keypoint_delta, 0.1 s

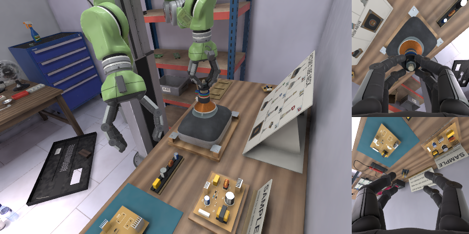R -119 268 297, 16 85 -51, 96 0 29, 60, tips 18 -38 147, 18 38 147, -18 38 147, -18 -38 147. L 65 310 620, 0 100 0, -98 0 -18, 18, tips 19 16 146, 18 -18 146, -18 -17 146, -18 19 147. Base. Camera 557, -8 59 80, 99 13 0

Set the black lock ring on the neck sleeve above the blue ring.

R500500500504500501496500499t500500500i500500500m500500500r500500500 L499504500514499503486499497t499487495i500521491m500520491r500478491 B500500500
